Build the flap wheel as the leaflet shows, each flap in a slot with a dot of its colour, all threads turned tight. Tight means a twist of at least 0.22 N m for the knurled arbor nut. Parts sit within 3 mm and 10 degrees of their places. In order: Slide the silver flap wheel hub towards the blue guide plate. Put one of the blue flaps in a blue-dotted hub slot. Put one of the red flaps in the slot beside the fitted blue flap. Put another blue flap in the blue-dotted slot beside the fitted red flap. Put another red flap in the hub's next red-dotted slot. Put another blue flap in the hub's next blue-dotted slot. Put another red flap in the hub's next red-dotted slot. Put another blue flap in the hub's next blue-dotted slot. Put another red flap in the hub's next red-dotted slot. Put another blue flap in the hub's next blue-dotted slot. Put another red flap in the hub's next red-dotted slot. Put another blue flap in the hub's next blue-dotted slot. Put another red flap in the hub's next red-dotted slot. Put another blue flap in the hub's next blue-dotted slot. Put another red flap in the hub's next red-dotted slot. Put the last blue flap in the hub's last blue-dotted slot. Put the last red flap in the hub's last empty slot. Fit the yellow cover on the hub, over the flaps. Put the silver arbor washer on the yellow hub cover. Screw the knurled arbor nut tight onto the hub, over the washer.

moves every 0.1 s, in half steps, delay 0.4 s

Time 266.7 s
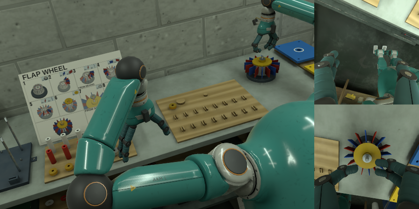C534 R599657563496600500586504551035t500474629i512525631m488525630e651617509 L472639405500600500582500558126t500575645i512426647m488426647e451612340

Rt500482514i500520515m500521515
Rt500463516i500537516m500537516
Rt500463511i500540509m500540509
Rt500471502
Rt500485498i500513498m500513498
Ri500504499m500504499
hold
R498500500t500504500i500496500m500495500
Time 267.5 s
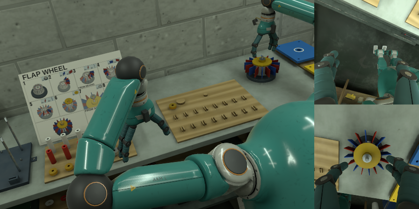C534 R599657563496600500586504551104t500440647i512561648m488561648e651617509 L472639405500600500582500558126t500575645i512426647m488426647e451612340

R492500498500496500500t500513500i500488500m500487500
R480500491500492500500i500488500m500488500
R453500477500482500500t500510500i500489500m500489500
R422500463500470500500t500507500i500489500m500489500
R396500454500460498500t500505500i500489500m500488500e449492519
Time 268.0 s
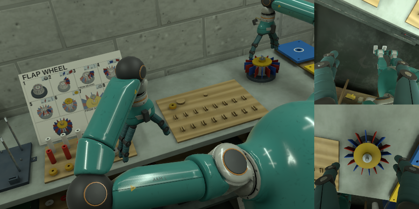C534 R599657562496600500586504551125t500428646i512571647m488570647e651617509 L472639405500600500582500558126t500575645i512426647m488426647e451612340

R383500447500454498500t500505500i500489500m500489500e435492522
R377500443500450500500t500506500i500489500m500488500e427494522
R375502441500450500500t500507500i500489500m500488500e419496519
R375500443500450500500t500508500i500488500m500488500
R377500443500452498500t500509500i500488500m500489500
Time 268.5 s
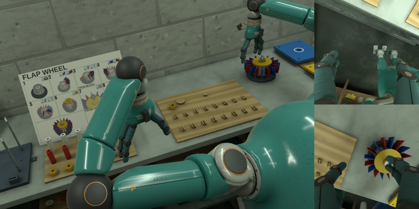C534 R580657554497600499570503572091t500443646i512552647m488551647e644616512 L472639405500600500582500558126t500575645i512426647m488426647e451612340

R377498443502452500500t500509500i500495500m500495500
R377500443502450500500t500509500i500495500m500495500
R377502443500450500500t500509500
R377508441500452500500t500501499e385496477
R377526441502452500500t500504499i500494499m500495499
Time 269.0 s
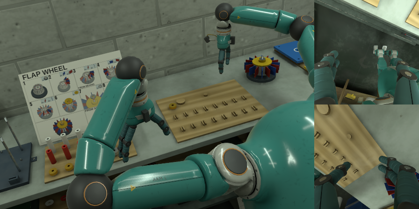C534 R547657538499600498530502595063t500454646i512535647m488534647e620615517 L472639405500600500582500558126t500575645i512426647m488426647e451612340

R377544443502452500500t500505500i500499500m500499500
R383558445502452500500t500505500m500501500
R393564450502456502500t500501500i500501500m500501500
R418564461502466502500t500502500m500501500
R445560475502478502500
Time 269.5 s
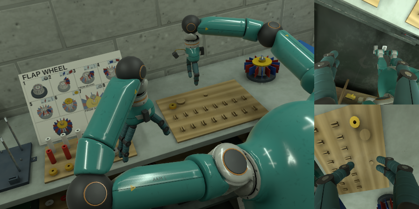C534 R517659523500600499488501599052t500462645i512531647m488530647e589616513 L472639405500600500582500558126t500575645i512426647m488426647e451612340

R473544488502490502500
R492526498
R500510502
hold
hold
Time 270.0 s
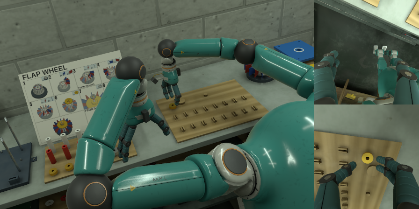C534 R491677511501600500454501589046t500467645i512530647m488530647e566625502 L472639405500600500582500558126t500575645i512426647m488426647e451612340

R500500500
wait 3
R500508498
R502516496
R502520498
R500518500
R498514500
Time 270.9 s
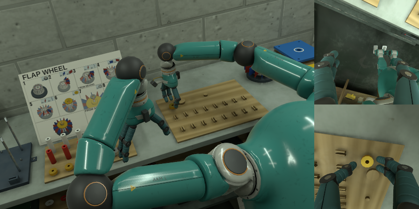C534 R491679511500600500454500589045t500468645i512530647m488530647e565627501 L472639405500600500582500558126t500575645i512426647m488426647e451612340

R500510498t500504500i500496500m500496500
Rt500505500i500495500m500495500
Rt500505500i500495500m500495500
Rt500505500i500495500m500495500
Rt500505500i500495500m500495500
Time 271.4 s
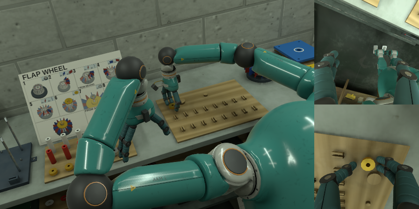C534 R491684510500600500454500589045t500468645i512530647m488530647e565629502 L472639405500600500582500558126t500575645i512426647m488426647e451612340

Rt500505500i500495500m500495500
Rt500505500i500495500m500495500
Rt500505500i500495500m500495500
Rt500503499i500498499m500498499
Rt500509497i500494498m500494498
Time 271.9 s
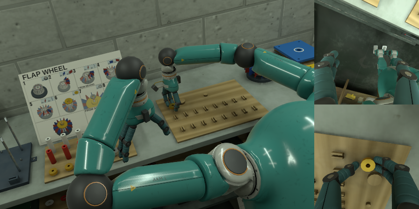C534 R491684510500600500454500589032t500475645i512524647m488524647e566629502 L472639405500600500582500558126t500575645i512426647m488426647e451612340

Rt500515494i500490496m500489496
Rt500516494i500488496m500488496
R500498500t500516494i500488496m500487496
R500492500i500488496
R500480502
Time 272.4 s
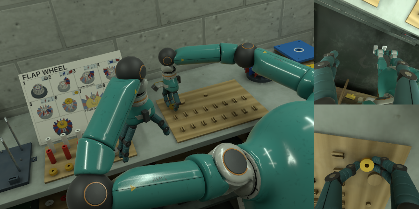C534 R491684510500600500454500589026t500478646i512520647m488521647e566629502 L472639405500600500582500558126t500575645i512426647m488426647e451612340

R508458504
R520440509500498500500
R549430523
R578428539500498500500
R603428550500496500500
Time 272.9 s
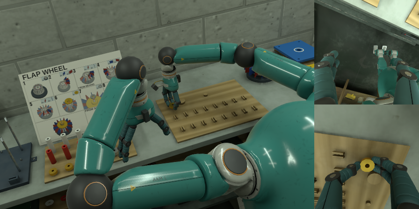C534 R491682510500600500454500589023t500480645i512520646m488521646e565628502 L472639405500600500582500558126t500575645i512426647m488426647e451612340

R617432555
R621448557498496500500
R623468557498494498500e609484528
R623486559e611492520
R623494557500496500500e611500514
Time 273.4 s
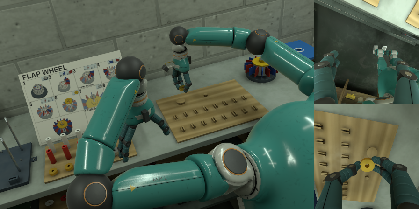C534 R507664518500600501452499587023t500480645i512520646m488521646e581619510 L472639405500600500582500558126t500575645i512426647m488426647e451612340

R623500557500496500500e604504508
R623502559500496498500e598506500
R621498559500496498500e595504491
R623500557500494498500e589504487
R623498557e581502483
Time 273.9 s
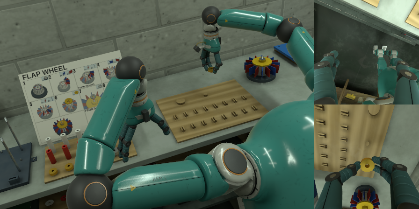C534 R540656534499600500448499585023t500480645i512520646m488521646e612616517 L472639405500600500582500558126t500575645i512426647m488426647e451612340

R621500557500496498500
R617500555500496498500
R607500550500496500500
R584502539
R555506525500498498500
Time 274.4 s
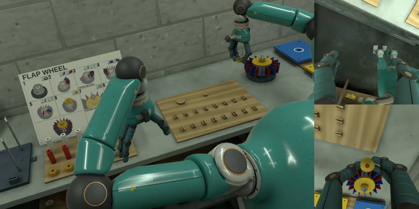C534 R573656550500600500444500583023t500480645i512520646m488521646e637617515 L472639405500600500582500558126t500575645i512426647m488426647e451612340

R525508511
R508508504
hold
hold
hold
